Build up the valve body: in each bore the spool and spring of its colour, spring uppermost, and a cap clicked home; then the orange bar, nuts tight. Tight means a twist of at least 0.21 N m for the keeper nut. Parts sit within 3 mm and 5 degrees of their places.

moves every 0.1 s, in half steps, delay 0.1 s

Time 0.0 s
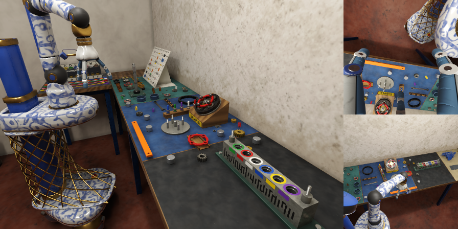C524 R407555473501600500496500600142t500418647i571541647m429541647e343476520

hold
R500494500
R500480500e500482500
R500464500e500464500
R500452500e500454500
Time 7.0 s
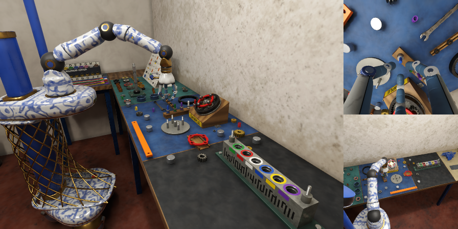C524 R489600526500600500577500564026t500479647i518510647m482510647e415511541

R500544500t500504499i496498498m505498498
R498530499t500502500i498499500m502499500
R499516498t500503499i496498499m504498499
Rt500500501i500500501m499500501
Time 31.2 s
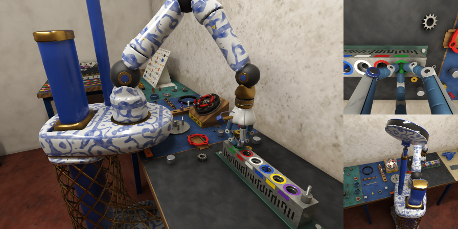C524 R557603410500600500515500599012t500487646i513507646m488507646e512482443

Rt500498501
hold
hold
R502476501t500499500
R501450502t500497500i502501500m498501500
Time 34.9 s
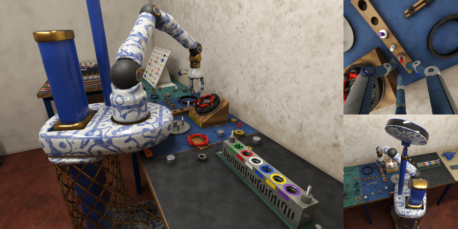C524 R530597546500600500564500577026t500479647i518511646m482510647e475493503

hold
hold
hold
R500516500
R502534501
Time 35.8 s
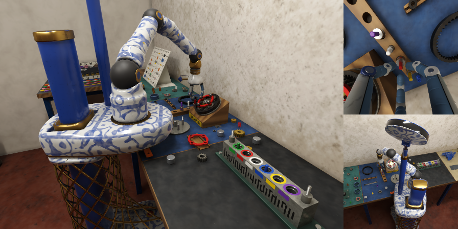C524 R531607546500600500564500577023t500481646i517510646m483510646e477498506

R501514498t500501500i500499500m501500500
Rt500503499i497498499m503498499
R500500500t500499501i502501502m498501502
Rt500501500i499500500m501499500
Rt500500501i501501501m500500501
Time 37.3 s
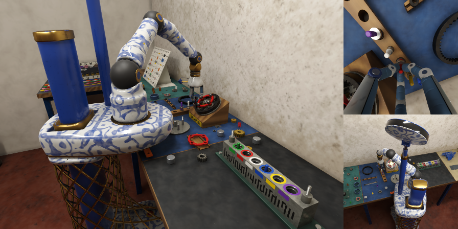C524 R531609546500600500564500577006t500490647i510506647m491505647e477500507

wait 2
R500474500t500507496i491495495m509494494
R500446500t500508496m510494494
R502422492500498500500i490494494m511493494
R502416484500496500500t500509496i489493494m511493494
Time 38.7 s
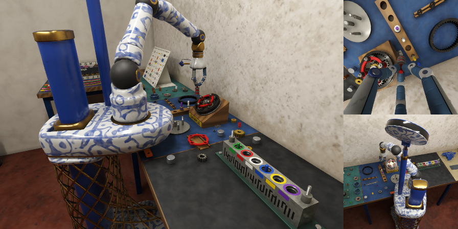C524 R533577534500600500558500581005t500490646i509506646m491505647e473480492

R507482458500494500500
R514486435500492500500
R522490402499490502500
R527494379498490501500
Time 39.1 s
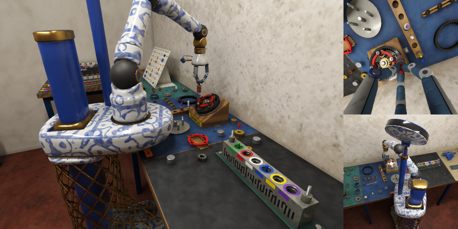C524 R535574526500600501555499584005t500490646i509506646m491505647e473477487

R528496367498488499500e509470444
R527496362500488500500e509474444
R529498365500488500500
R531498365498486499500
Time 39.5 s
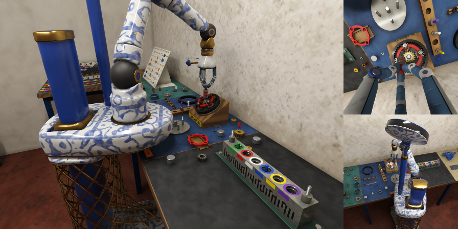C524 R541574496500600501547499588005t500490646i509506646m491505647e476469472

R528498367498486501500
R529498365498488501500
R529498363498488499500e524496465
R529498365498488499500e525500469
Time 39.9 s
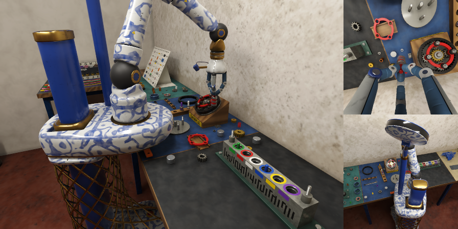C524 R547574467499600501538499592005t500490646i509506646m491505647e481467462

R528498367498488499500e533504470
R530498367500488500500e539508469
R528498375500488500500
R525500385498488499500
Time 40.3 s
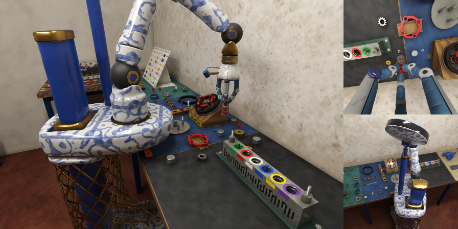C524 R553574439500600501530499595005t500490646i509506646m491505647e488468455

R518500410498490499500
R514500433498494499500
R511498453498496499500
R509502459498496499500
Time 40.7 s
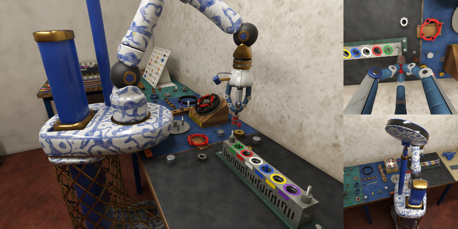C524 R557574422500600501524499597005t500490646i509506646m491505647e494470450

R512512439500494500500
R517524415500492500500m513491492e549526472
R518540412500490500500e556534470
R515552429499492498500e552534471
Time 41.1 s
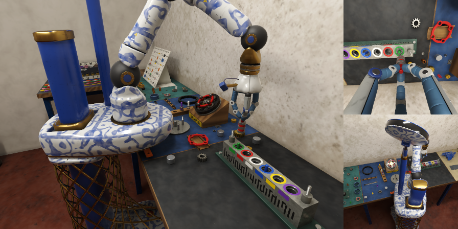C524 R559576410499600501520499598005t500490646i509506646m491505647e500473447

R509550461499494498500
R502538484
R499520498
R498506499
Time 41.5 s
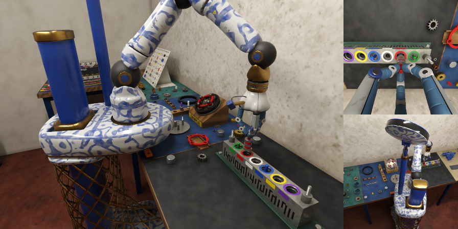C524 R561587400500600500515500599005t500490646i509506646m491505647e509479442

hold
hold
hold
R500508500
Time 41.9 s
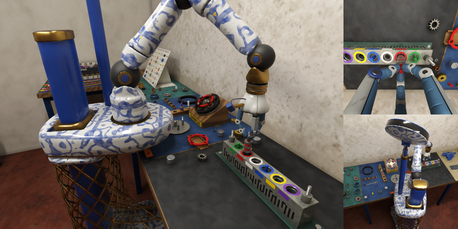C524 R561587400500600500515500599005t500490646i509506646m491505647e509479442

R502516501
R502520501
R502518501
R500516500
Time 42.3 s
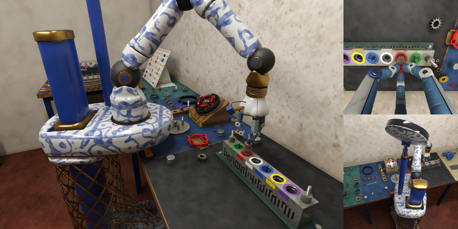C524 R562590400500600500515500599005t500490646i509506646m491505647e511481441

R500514500
R498508499
hold
R500498500
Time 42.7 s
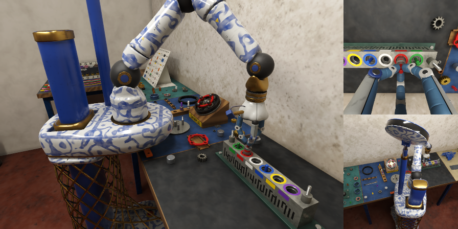C524 R561594400500600500515500599005t500490646i509506646m491505647e512482441

hold
R500502500
R500520500
R498538499
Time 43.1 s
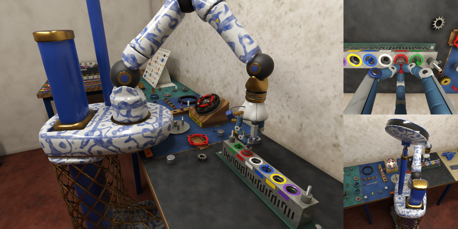C524 R561595400500600500515500599005t500490646i509506646m491505647e513483441

R500542500
R499536502t500508496i490494494m510494494
R500522500t500503499i496498498m503498498e512514501
R500508500t500499500i500501500m499500500
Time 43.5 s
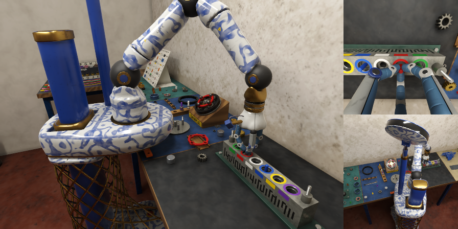C524 R561603400500600500515500599005t500490647i510506646m491505647e516486440

Ri501501500m499501500
Rt500498500i501501500m498501500
Rt500498500i502501500m498501500
Rt500496500i504502500m496502500
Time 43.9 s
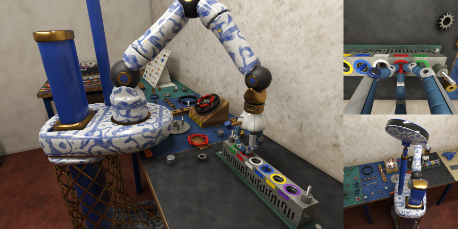C524 R561603400500600500515500599010t500487647i512507647m489506647e516486440

Rm497502500
Rt500496500i501501500
Rt500497499m498501500
Rm498501500
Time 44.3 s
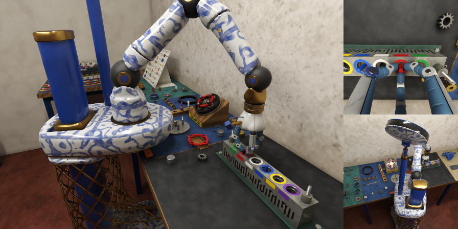C524 R561603400500600500515500599016t500483646i514508647m487507647e516486440

Rt500501500
hold
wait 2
R499476502t500498500i501501500m497502501
R498452506t500497500i503501500m496503501
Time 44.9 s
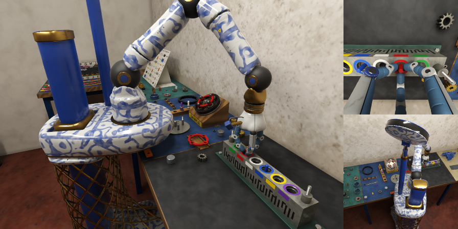C524 R561602400500600500515500599016t500484646i514508647m486508646e516485440

R496440515t500495500i504502500m496503500
R493446525i504502500
R492462529m499500500
R492476529
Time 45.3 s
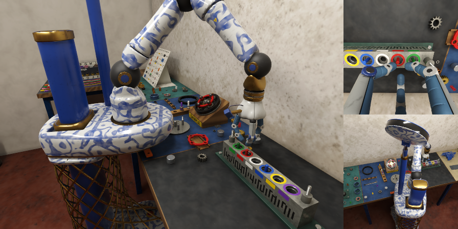C524 R560591404500600500515500599025t500480646i517510647m482511647e509479444

R485482546
R480482565e468478535
R480486567
R484492558
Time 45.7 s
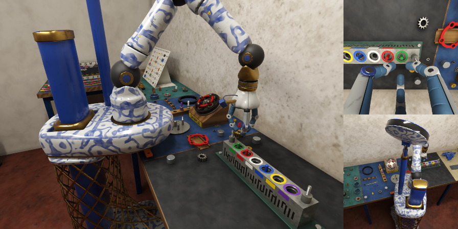C524 R557587415500600500515500599026t500479646i518511647m482510647e502475450

R488498544
R486500542
R481500561
R474500588
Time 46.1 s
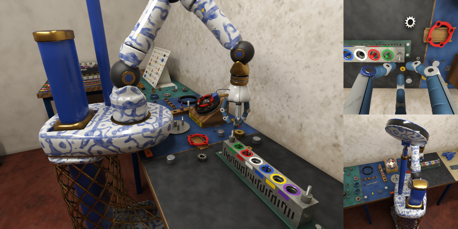C524 R555587423500600500515500599026t500479646i518511647m482510647e499473452

R468500611
R464502625e454488546
R461502628
R460504630
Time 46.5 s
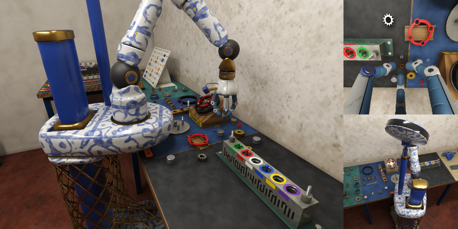C524 R547587448500600500515500599026t500479646i518511647m482510647e488470462

R461504628
R463504629
R463502629e466506547
R460504630
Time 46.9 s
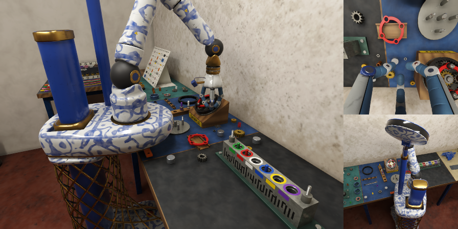C524 R539588476500600500515500599026t500479646i518511647m482510647e480470471

R460504630
R463504629
R463504629
R462506631e472528557
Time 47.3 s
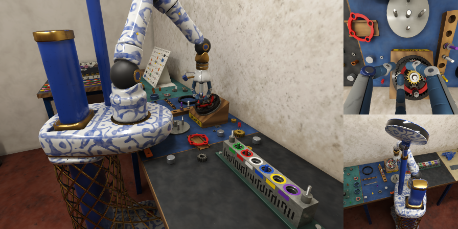C524 R531589503500600500515500599026t500479646i518511647m482510647e475473481

R461512628
R462518622
R469526608
R474530586
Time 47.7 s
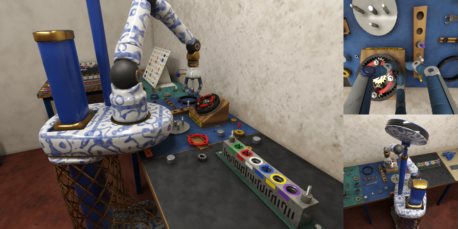C524 R523592529500600500515500599026t500479646i518511647m482510647e471481494

R484528560
R490522537
R495512517
hold
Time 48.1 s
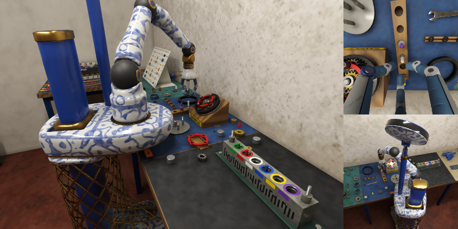C524 R520597541499600500515500599026t500479646i518511647m482510647e471487499

hold
hold
hold
R502516499
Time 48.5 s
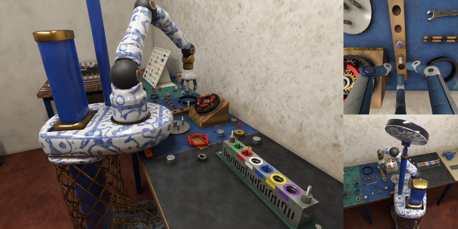C524 R520597541499600501515500599026t500479646i518511647m482510647e471486499

R502532499
R502544499e503524519
R501544498t500502500i498498500m503499500e503524519
R499536498t500502499i497498498m504498498e506520514
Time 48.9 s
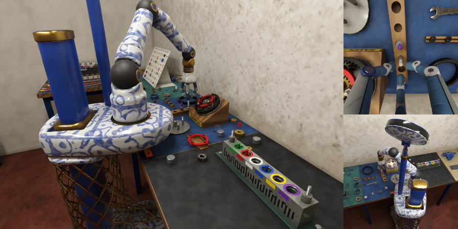C524 R520604541499600500515500599026t500479646i518511647m482510647e472491502

R500524500t500506498i492495497m509495496e506512508
R500512500t500501500i499500500m502499499e503506505
R500504500t500502499i497498499m504498499e501502502
Rt500499501i502502502m497502502
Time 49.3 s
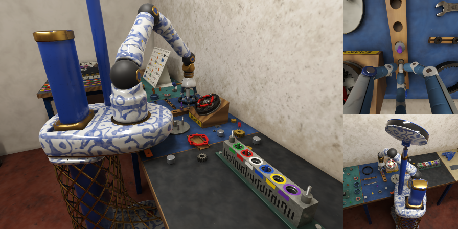C524 R520608541499600501515500599016t500483645i514508645m487507645e473492503

Rt500501500i499499500m501500500
Rt500499501i501501501m499501501
Rt500503501i497498501m502499501
Rt500503501
Rt500504500i496498500m503498500
Rt500505500i495497500m504497500
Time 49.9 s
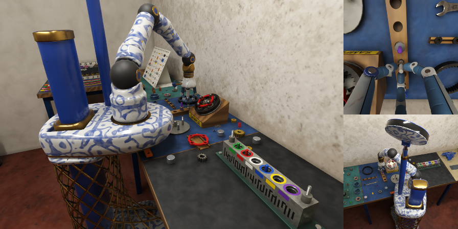C524 R520609541500600501515499599013t500485647i512507647m488507647e473492503

Rt500505500i495497500m504497500
Rt500505500i498499500m502499500
Rt500501499i497499498
Rt500504497i493496495m507496496
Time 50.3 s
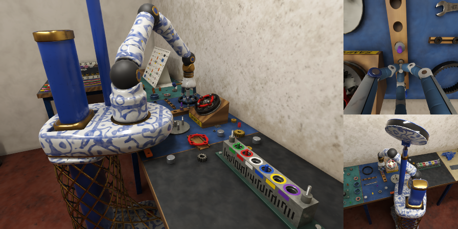C524 R520608541500600501515499599007t500489647i510506648m490506647e473492503

Rt500506496i490494494m510494494
hold
Rm509496495
hold
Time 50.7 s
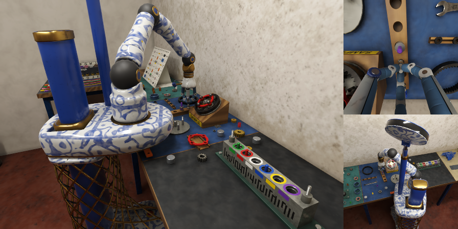C524 R520609541500600501515500599005t500489646i509505646m490505646e473493503

hold
R500474500t500509496i488494493m512494493
R501450498t500510495i486493492m514493492
R503430490
R507428481
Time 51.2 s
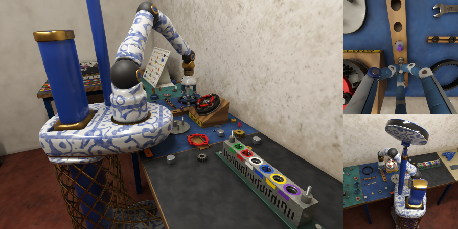C524 R520602541500600501515499599005t500490646i509505646m491505646e471488500

R505442481
R505460481
R509462475
R513452460498500499500
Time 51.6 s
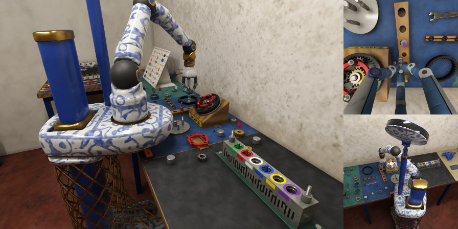C524 R521591537500600501515499599005t500490646i509505646m491505646e470481494

R520440433
R530436407e497454437
R535452387e501458434
R538470376e509464436
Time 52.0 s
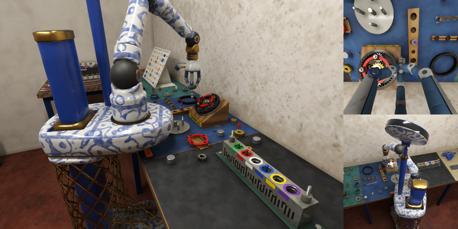C524 R526579521500600501515499599005t500490646i509505646m491505646e470472481

R540486370e514472442
R540492370e517478447
R540494370e518482451
R540494370e518486455
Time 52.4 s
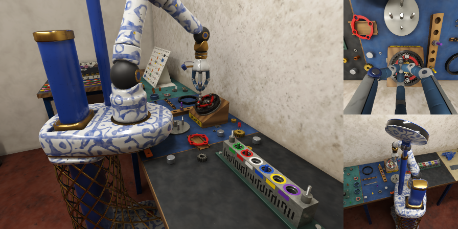C524 R534576494500600501515499599005t500490646i509505646m491505646e473467469

R540494370e521492460
R540494370e524496465
R540494370e527498470
R539494372e532502475
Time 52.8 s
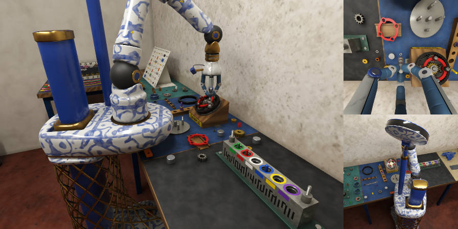C524 R542575467500600501515499599005t500490646i509505646m491505646e478466461

R540494370e539506478
R541494372e545512479
R539496378e549514480
R535496387e549516478
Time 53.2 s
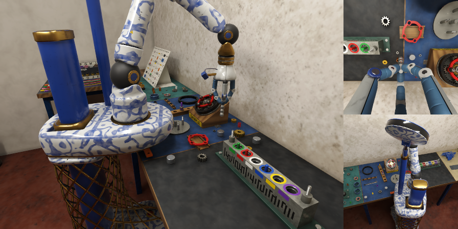C524 R550574440500600501515499599005t500490646i509505646m491505646e487467456

R527498408500500500500e543516481
R521498429
R515500452
R511500461m515493491
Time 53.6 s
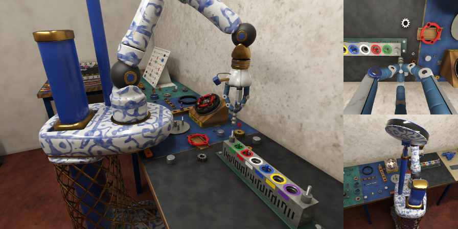C524 R556574422500600501515499599005t500490646i509505646m491505646e494470452

R517504447
R524510421
R532520397
R532528389e568544456
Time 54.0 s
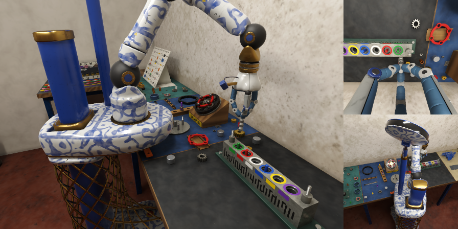C524 R559575412500600501515499599005t500490646i509505646m491505646e500473449

R529538402
R522546425
R512546458
R505538483
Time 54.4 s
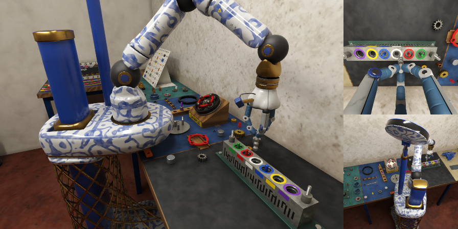C524 R565584390499600501515499599005t500490646i509505646m491505646e514484438

R501520498
R499506502
hold
hold
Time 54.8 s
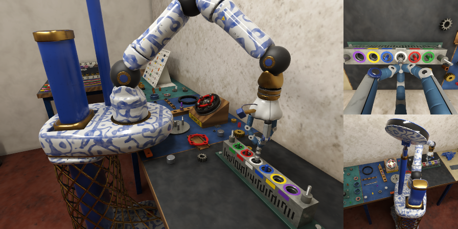C524 R566588389500600500515500599005t500490646i509505646m491505646e515485438

hold
R498510499
R496522499
R496528499
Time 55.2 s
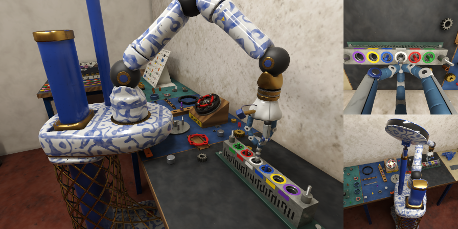C524 R565590389500600500515500599005t500490646i509505646m491505646e516485437

R498524499
R498514501i486494492
hold
hold
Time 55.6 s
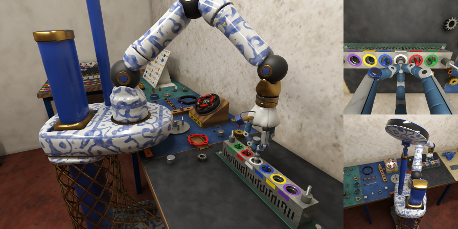C524 R565593389500600500515500599005t500490646i509505646m491505646e517487437

hold
R501520498
R500540500
R500546500e521524499
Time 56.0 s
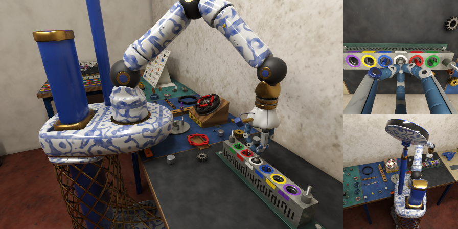C524 R565597389500600500515500599005t500490646i509505646m491505646e518488436

R500536500t500507496i489495494m511494493
R500520500t500502499i496498498m504498498
Rt500499500i501500500m499500500
Rt500499500i501501500m499501500
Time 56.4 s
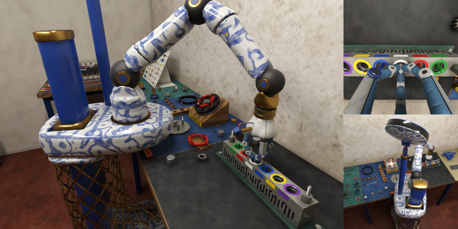C524 R565602389500600500515500599007t500489646i510506647m490506647e521491436

Rt500498500i501501500m499501500
Rt500498500i502501500m498501500
Rt500496500i503502500m497502500
Rt500498500
Rt500498500
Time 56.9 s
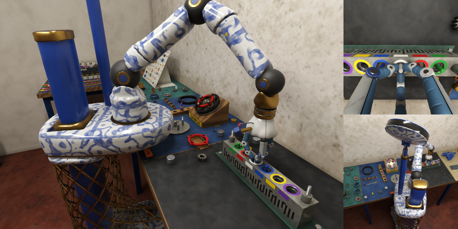C524 R565602389500600500515500599013t500486646i512507647m487507647e521491436

hold
Rt500499500
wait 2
R499476504t500497500i502501500m498501500
R499452510i503502500
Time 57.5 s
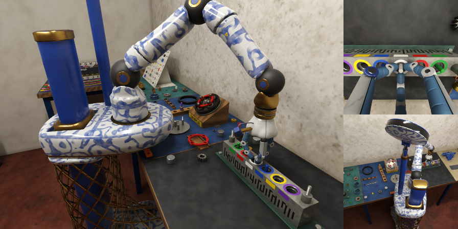C524 R565601389500600500515500599016t500484646i514508647m486508647e520490436

R495446526t500495500i504502500m496502500
R493454540i503502500m497502500
R493470540
R494482538
